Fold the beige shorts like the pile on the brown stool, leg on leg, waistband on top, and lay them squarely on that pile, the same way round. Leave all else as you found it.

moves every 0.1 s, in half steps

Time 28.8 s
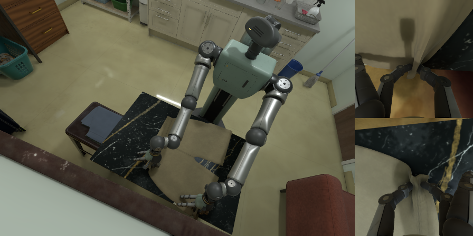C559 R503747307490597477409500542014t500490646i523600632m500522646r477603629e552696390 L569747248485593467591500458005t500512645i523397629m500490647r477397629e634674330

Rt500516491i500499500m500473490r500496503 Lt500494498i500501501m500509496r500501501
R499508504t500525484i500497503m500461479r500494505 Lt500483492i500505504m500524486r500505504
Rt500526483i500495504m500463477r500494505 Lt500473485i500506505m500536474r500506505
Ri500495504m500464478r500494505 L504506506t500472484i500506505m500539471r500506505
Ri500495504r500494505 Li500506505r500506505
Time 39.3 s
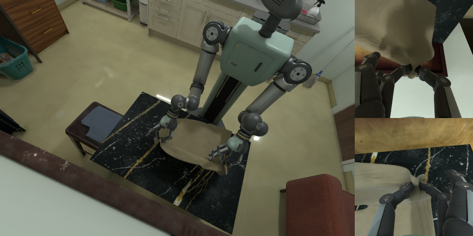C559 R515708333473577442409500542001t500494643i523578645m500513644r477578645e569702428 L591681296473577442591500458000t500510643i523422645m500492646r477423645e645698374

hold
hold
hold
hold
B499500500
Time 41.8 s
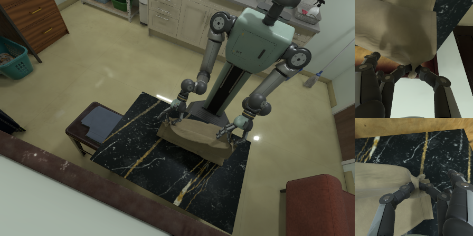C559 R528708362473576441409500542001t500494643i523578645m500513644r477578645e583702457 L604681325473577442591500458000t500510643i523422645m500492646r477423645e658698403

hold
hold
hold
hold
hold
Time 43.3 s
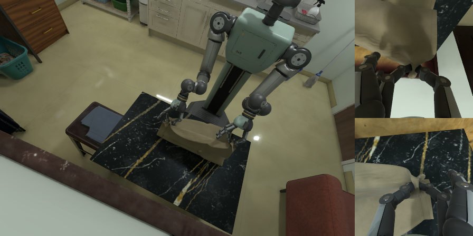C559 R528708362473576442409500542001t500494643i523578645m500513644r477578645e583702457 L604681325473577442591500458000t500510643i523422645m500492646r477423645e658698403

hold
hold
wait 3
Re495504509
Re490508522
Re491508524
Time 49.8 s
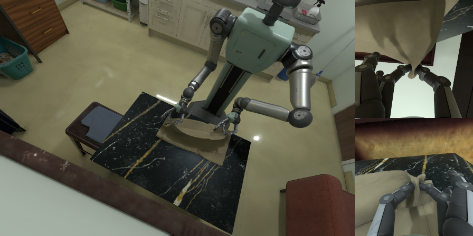C559 R532726370459529413409500542001t500494643i523578645m500513644r477578645e603709498 L617716353459529413591500458000t500509643i523422645m500492646r477423645e682647349

R495482490503500499500 L492468482502500501500
R493482489 L492468482503500499500
R493482489503500499500 L490464480
R493484489 L490466480503500499500
R493482485503500499500 L489466477
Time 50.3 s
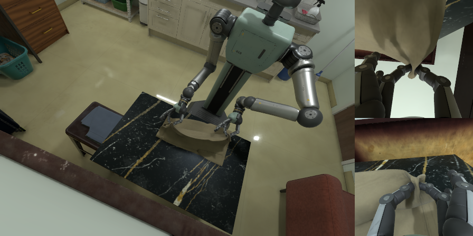C559 R531722367460531414409500542001t500494643i523578645m500513644r477578645e601709494 L614709348460532414591500458000t500509643i523422645m500492646r477423645e688641347

R493484485 L488466474503500499500
R493484485503500499500 L484466473
R491484484503500499500 L484466473503500499500
R491484484503500499500 L485466471
R492484482503500499500 L486468469503500499500
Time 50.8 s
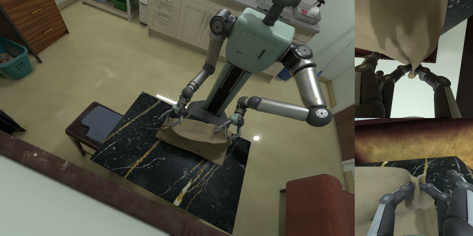C559 R528718362460535415409500542001t500494643i523578645m500513644r477578645e598709488 L610699339460534415591500458000t500509643i523422645m500492646r477423645e695637346

R492486482 L486468467
R490484481503500499500 L486468467502500501500
R492486482 L486470469503500499500
R492486482503500499500 L484470467503500499500
R493488483 L486474467
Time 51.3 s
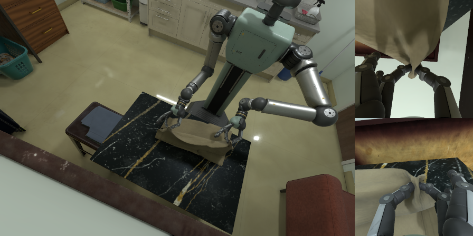C559 R526715357461537416409500542001t500494643i523578645m500513644r477578645e595709482 L607692330461537416591500458000t500509643i523422645m500492646r477423645e702636346

R492486482503500499500 L485474465503502499500
R492488482 L485478465
R492488482503500499500 L484478467503500499500
R492490480 L483480464503500499500
R490492480503500499500 L486486463504500499500
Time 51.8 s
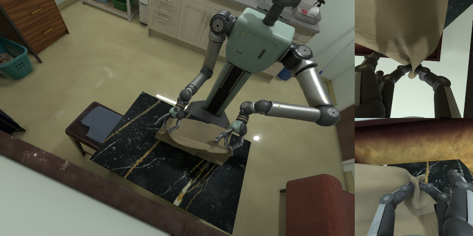C559 R524713351461539416409500542001t500494643i523578645m500513644r477578645e592708475 L602687319461540417591500458000t500509643i523422645m500492646r477423645e704635347

R490492480505500498500 L482484462504500499500
R490494481 L482490462503500497500
R488492479503500499500 L480496461503500497500
R490496481505500498500 L481500465505500498500
R491498484 L486504469
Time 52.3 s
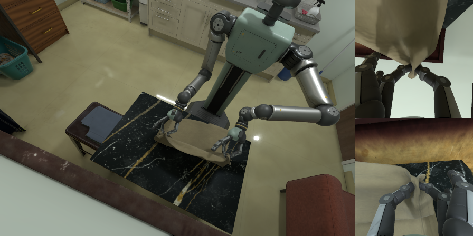C559 R521711344462544418409500542001t500494643i523578645m500513644r477578645e588707468 L597686307462544419591500458000t500509643i523422645m500492646r477423645e701633346

R492500487503502499500 L490508475503500499500
R493504489503502499500 L492514482
R495506490 L493520491
R496508494 L496524494
R498510499 L499524497
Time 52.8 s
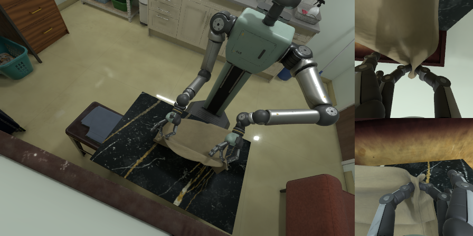C559 R519714341462545419409500542001t500494643i523578645m500513644r477578645e586706464 L595692303463545419591500458000t500509643i523422645m500492646r477423645e699632346

R500510500 L499522502
R500510500 L501520503
hold
L501502503
hold
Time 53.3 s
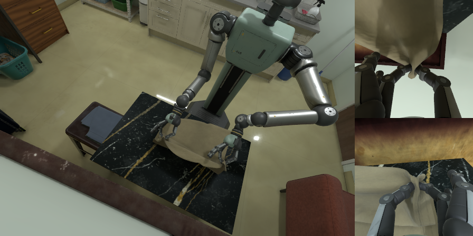C559 R519716341462545419409500542001t500494643i523578645m500513644r477578645e586706464 L595696303463545419591500458000t500509643i523422645m500492646r477423645e698632346

hold
hold
hold
R499500502 L499498504
R499500504 L497498503
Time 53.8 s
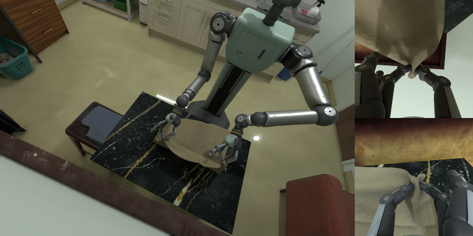C559 R519716341462545419409500542001t500494643i523578645m500513644r477578645e586706464 L595696303462545419591500458000t500509643i523422645m500492646r477423645e698633346

hold
hold
R499498502
hold
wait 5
R502500507500498500500 L505500510
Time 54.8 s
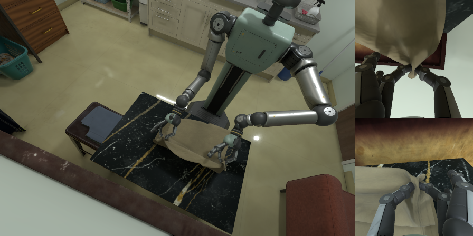C559 R519716341462545419409500542001t500494643i523578645m500513644r477578645e586706464 L594696303462545419591500458000t500509643i523422645m500492646r477423645e697633346

R504500512 L508502518
R505502515 L510506520
R507502515498500499500 L511506523
R507500515 L512508526497500501500
R509502516e501504515 L512508526
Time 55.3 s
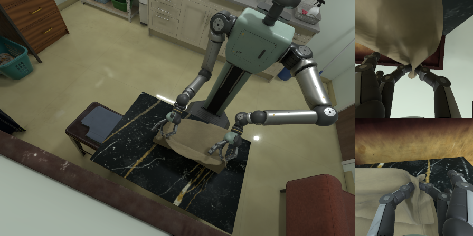C559 R520717344463545419409500542001t500494643i523578645m500513644r477578645e588707467 L597698308462544419591500458000t500509643i523422645m500492646r477423645e699633346

R508504518497500501500 L513508528497500501500
R508502520 L513508530
R508504520497500501500 L514508531497500501500
R510504520 L516510531
R509504522497500501500 L514512533496500501500
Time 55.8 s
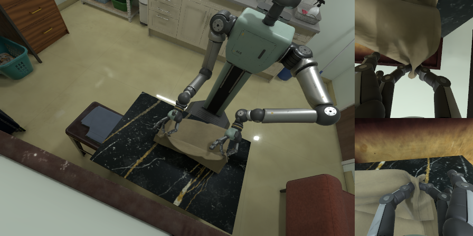C559 R522718348462543418409500542001t500494643i523578645m500513644r477578645e590708473 L600700315462543418591500458000t500509643i523422645m500492646r477423645e699631346

R509506522496500501500 L513512534495500502500
R509508522496500501500 L514514537495500502500
R509508522495500502500 L515514535495500502500
R509508522495500502500 L517516536
R509508522495500502500 L517516536496498501500
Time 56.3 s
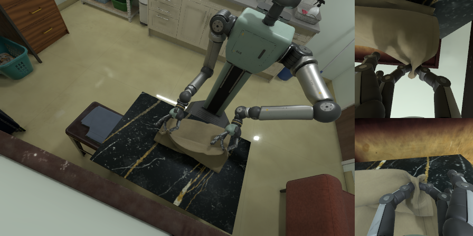C559 R525720354462539416409500542001t500494643i523578645m500513644r477578645e594709479 L605705325461538416591500458000t500509643i523422645m500492646r477423645e690624345

R511508523495500502500 L517518536495498502500
R511508523495500502500 L514518537495500502500
R509510522 L515520535496500501500
R509510522495500502500 L518520534495500502500e463514504
R511512523495500502500 L518522534495500502500
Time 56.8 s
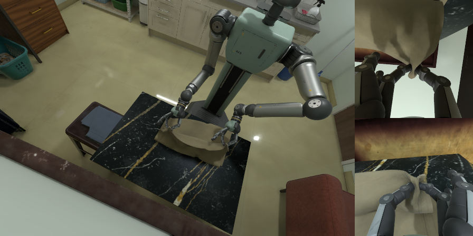C559 R528723360461535415409500542001t500494643i523578645m500513644r477578645e598709486 L609711334460533415591500458000t500509643i523422645m500492646r477423645e677622346

R511512523495500502500 L515520535495500502500
R510510520495500502500 L515522535e483532505
R508510520495500502500 L514520533496498501500e494542504
R508510520495500502500 L516522531495498502500e491540507
R510512520496500501500 L514520531495500502500e489540507
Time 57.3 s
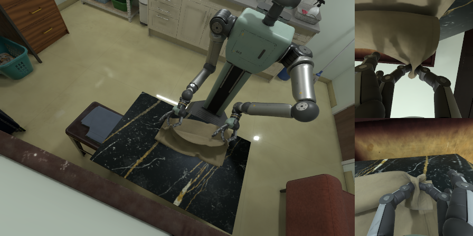C559 R530726365460530413409500542001t500494643i523578645m500513644r477578645e601709492 L613717343460529413591500458000t500509643i523422645m500492646r477423645e671631347

R508510520496500501500 L513520528e498540506
R508510520495500502500 L513520528496500501500e497542508
R508508518 L513518528495500502500e501542509
R508510518497500501500 L511518527e501542509
R507508517495500502500 L510518525497500501500e505540508
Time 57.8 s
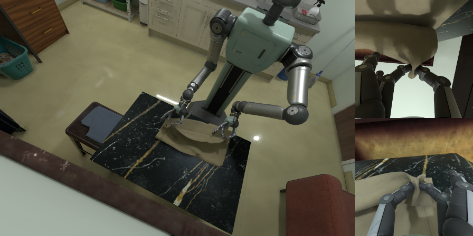C559 R532729370460527412409500542001t500494643i523578645m500513644r477578645e603708498 L616722350459526412591500458000t500509643i523422645m500492646r477423645e671643349

R505508515495500502500 L509514522497500501500e505538508
R505508515 L512514521497500501500e505534508
R506506513497500501500 L510514520497500501500e501530509
R506504513496500501500 L508512520497500501500e501526509
R505504510497500501500 L507510517497500501500e501524509
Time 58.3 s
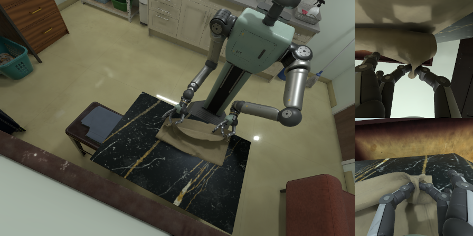C559 R534732374460523411409501542001t500494643i523578645m500513644r477578645e605708501 L619726356459523412591500458000t500509643i523422645m500492646r477423645e672652352

R502502507 Le502514505
L503500503
hold
hold
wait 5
R501500503 L503502503
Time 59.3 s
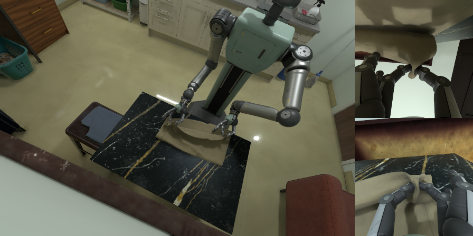C559 R534732374460523411409500542001t500494643i523578645m500513644r477578645e605708502 L620727357459523412591500458000t500509643i523422645m500492646r477423645e673654352

R502500505 L504506506
R502502505 L505508508
R502504505497500501500 L507508511e488504504
R502504507 L506510513e475498506
R502504507 L507512511e468494506
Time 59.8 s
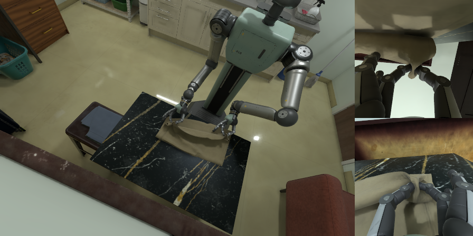C559 R535733375459522411409500542001t500494643i523578645m500513644r477578645e605708503 L621730359459522411591500458000t500509643i523422645m500492646r477423645e670655353

R502506507 L507512511e472496507
R502506507 L507514511e478502507
R502504507 L505514508e489508507
R502506505 L505516508e495512507
R502506505497500501500 L507514509e501512504
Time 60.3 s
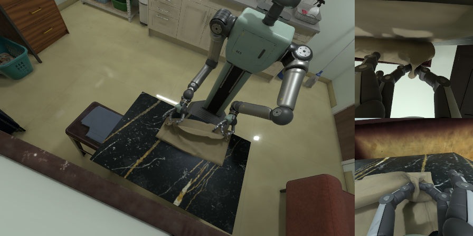C559 R535735377459521411409500542001t500494643i523578645m500513644r477578645e605707503 L622734361459522411591500458000t500509643i523422645m500492646r477423645e665656355

R502506505 L509512512503502499500e503510503
R502502505 L507508509e504506501
R501502504 L505508508e501506503
Le501506503
hold
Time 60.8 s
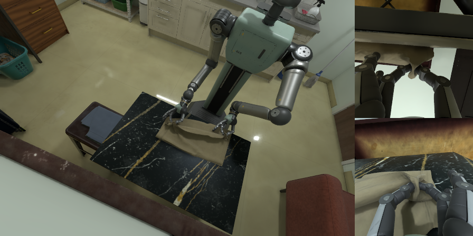C559 R535736377459520411409500541001t500494643i523578645m500513644r477578645e605707504 L623737363458524412590500457000t500509643i523422645m500492646r477423645e665658356

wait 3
Rm500465479 Lt500475485m500539472
Rt500512492i500506497m500477488r500507497 Lt500487492i500493497m500525483r500493497
Rt500487500i500517491m500503500r500514492 Lt500511500i500483491m500495497r500486492
Rt500469502i500520488m500523503r500523485 Lt500528502i500481489m500473501r500481488
Rt500467502i500516489m500529503r500517488 Lt500531502i500485490m500468502r500483489
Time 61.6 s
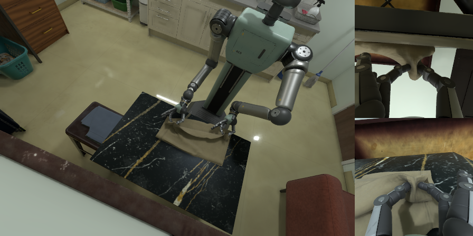C559 R535736377459520411409500542027t500478645i523594636m500523646r477595635e605707504 L624737363459524412590500457026t500523645i523405636m500479646r477407637e665658356

R502498501t500472500i500511491m500524502r500512491 Lt500525501i500491492m500473502r500488492
Rt500486499i500506495m500510500 Lt500512500i500494495m500488500r500493494
Rt500495500m500502500 Lt500504500m500497500
Lr500497497
hold
Li500499499r500496496
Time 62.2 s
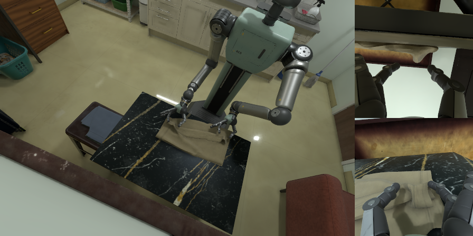C559 R535736377459520411409500542061t500460645i523602629m500538646r477602629e605707504 L624737363459524412590500457061t500540645i523398630m500461647r477400631e665658356

Lr500496496
hold
hold
Li500498498
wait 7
R501498503
R505496510 L502496505503498499500
R510496520503502499500 L505492510505498498500e504492495
R513494528505502498500 L507488515508498496500
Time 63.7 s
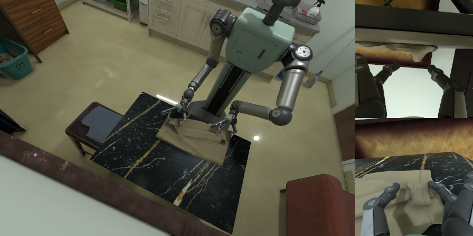C559 R536736379459521411409500542061t500460645i523602629m500538646r477602629e607707506 L624736363460525412591500458061t500540645i523399631m500461647r477400632e666658356

R514494531505500498500 L508488518510498495500
R516492533505500498500 L510488519513500494500e536496488
R517492536505500498500 L508484520515500493500e545496487
R518488538508500496500 L509482522517500493500e551498489
R519484541510500497500 L509482522517500493500e554502492
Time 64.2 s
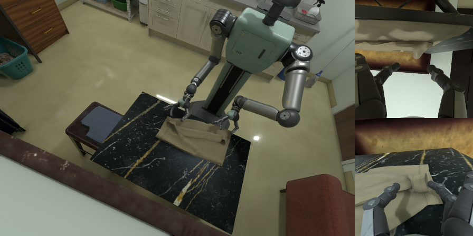C559 R540735388459527413409500542061t500460645i523602629m500538646r477602629e612704514 L626733368462538416591500459061t500540645i523399631m500461647r477400632e676656353

R519482543510500495500 L512480521518500492500e556500492
R519480541513500494500 L512478521518500492500e553496494
R518476538515500493500 L508478520517500493500e551496495
R517472536516500491500 L506478519517500493500
R514468531518500492500 L507476515516502491500
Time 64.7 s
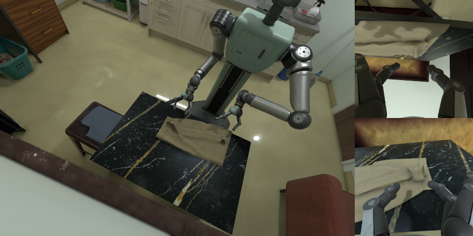C559 R545729399461540417409500542061t500460645i523602629m500538646r477602629e617699522 L629728374466554423591500459061t500540645i523399631m500461647r477400632e692656351

R512464526518500492500 L506474513516502491500
R511462523518500492500 L504474512517500493500
R508462520520500492500 L501474509517500495500
R505464515518500492500 L500476506515500495500
R504464512516500491500 L501476504513500494500
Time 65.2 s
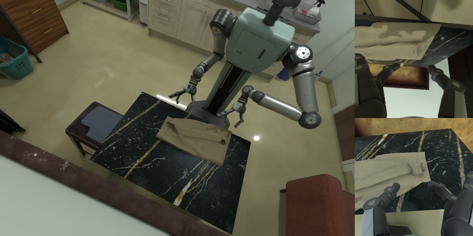C559 R548719405466558426409500542061t500460645i523602629m500538646r477602629e618699521 L630721377471570435591500459061t500540645i523399631m500461647r477400632e711659355

R503468510515500493500 L501478503511502493500
R504474508513500494500 L499482502508502496500
R502484505 L499488502504502499500
hold
L499498502500500500500
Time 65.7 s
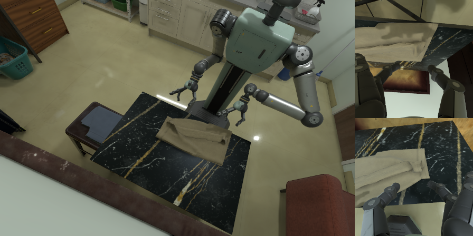C559 R549714407468566432409500543061t500460645i523602629m500538646r477602629e616702517 L630718377472575440591500458061t500540645i523399631m500461647r477400632e719663360

hold
hold
Lr500498498
Lt500505502i500501501m500495501r500501501
Lt500517503i500511507m500484502r500507505
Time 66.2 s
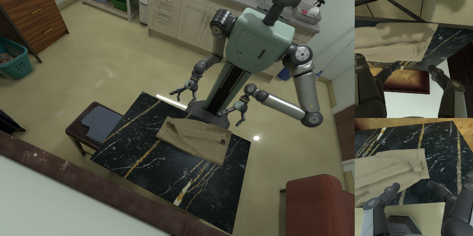C559 R549714407468566432409500542061t500460645i523602629m500538646r477602629e616702517 L630718377472575440591500459066t500542646i523400632m500459648r477402633e719663360

Lt500526502i500516511m500474501r500515510
Lt500529499i500520512m500474499r500522512
Lt500520498i500517509r500518509
Lt500512498m500488498
Lt500507498
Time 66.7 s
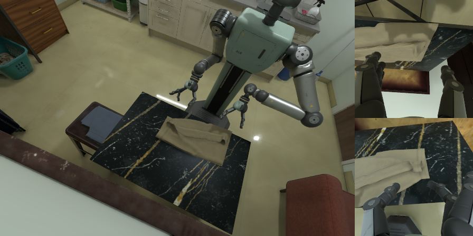C559 R549714407468566432409500542061t500460645i523602629m500538646r477602629e616702517 L630718377472575440591500459125t500572646i523423646m500430647r477424646e719663360

Lt500504498
Lt500502499
Rt500495501i500496503m500505501r500496503 Li500501500
Rt500483503i500487509m500514502r500487509
Rt500474502i500478514m500528501r500480513
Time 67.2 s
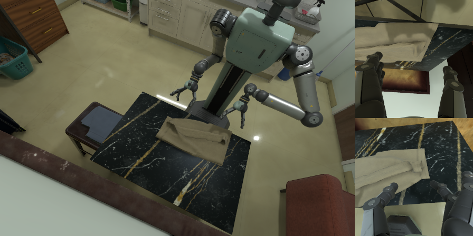C559 R549714407468566432409500542079t500451647i523595635m500547648r477594635e616702517 L630718377472575440591500459126t500576645i523426647m500426647r477425646e719663360

Rt500471499i500477513m500529499r500477513
Ri500483509m500518499r500483509
Rt500490498m500511498
Rt500494498
hold
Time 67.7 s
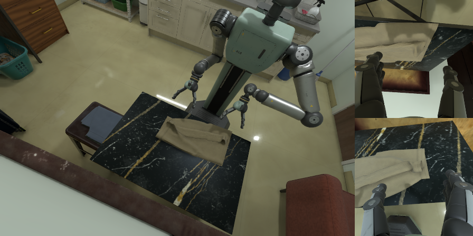C559 R549714407468566432409500542126t500427646i523574646m500573647r477575646e616702517 L630718377472575440591500459126t500576645i523426646m500426647r477425646e719663360

R500500500502500501500t500499499i500497501m500499500r500497501 L500500500t500498500i500502500m500502500r500503500
R496500492505500498500t500504499i500494500m500495500r500494500e479510486 L493498495503498499500t500495500i500506500m500506500r500506500
R496498482508498495500t500508500i500491500m500491500r500491500 L487498489507498498500t500492500i500509500m500509500r500509500
R494498476512498496500t500510500i500490500m500490500r500490500e428526476 L482498485510498497500t500490500i500510500m500510500r500510500
R495496473513500494500t500510500i500490500m500490500r500490500e381528487 L481498481511498498500t500490500i500510500m500510500r500510500
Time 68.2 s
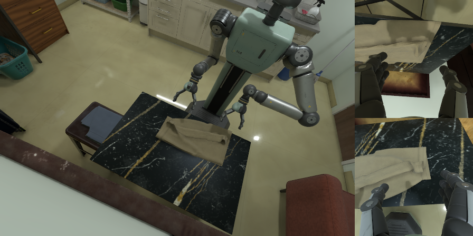C559 R548714402471572436409500541110t500435645i523563647m500563647r477563647e608705513 L627718374475579445592501460112t500566646i523437647m500437647r477437647e720668364

R494498468515500493500t500505502i500497501m500498501r500498501e369522474 L480496478511498498500t500492500i500504500m500504500r500505500
R493500466517500493500t500495500i500500499m500501500r500501500e399514449 L478496477512496496500t500497500i500503500m500504500r500503500
R495500462518500492500t500497499i500498499m500499499r500498499e427512431 L476498472512496496500t500501499r500502500
R491500461520500492500t500502498r500497499e448508420 L474500472512496496500t500500499
R494500457520500490500t500505499i500498500m500497499r500497499e462504412 L475500470514496497500t500500499m500499500r500501500
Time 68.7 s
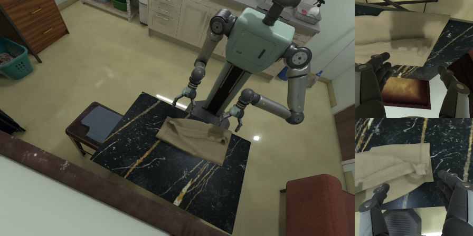C559 R546715392477583450409500542105t500437645i523558646m500559647r477559647e582709499 L621718367480587455593503464102t500562645i523441647m500442647r477442647e716683375

R493500455520500490500t500504500i500497500m500499500r500498500 L473500469517494495500t500495501i500504500m500503500r500504500
R492502452520500490500t500515501i500492501m500492501r500492501 L470502470517494493500t500499500i500501500m500500499r500501500
R492502450520500490500t500499500i500500501m500499500r500499500 L468502470517494493500t500496500i500501500m500501500r500501500
R490506450520500490500t500501500i500501500m500499500r500499500 L469506468517494493500t500500499i500499500m500499500r500498500
R491508448520500490500t500496499i500504500m500503500r500503500 L467506467517492493500
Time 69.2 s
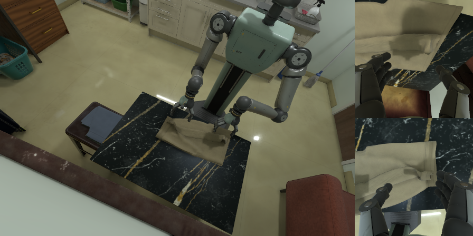C559 R544716380484593466409500542096t500442646i523556647m500556647r477556647e574707474 L614720359486594469595504470099t500559645i523443647m500442647r477443647e700694382

R491510448520500490500m500502500 L467508467517492493500t500501500
R491510448520498490500r500502500 L467510469517492493500e429528543
R491514448520500490500 L468514470517492493500e425534560
R492518450518500492500 L472518473517492493500e427522550
R495522456515500493500 L473520473515492495500e435506528
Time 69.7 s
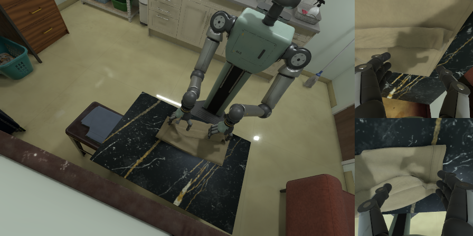C559 R541722364494599486409500541099t500441645i523558647m500558647r477558647e570699453 L604724350495599488598502478100t500560645i523443647m500442647r477442647e680700393

R495524462515500493500 L475524476515494495500e443494509
R494528468513500494500 L480526480512494496500
R495530473510500495500 L485526484508494496500
R499530480508500496500 L487526489505496498500
R498530487505500498500 L493526491505498498500
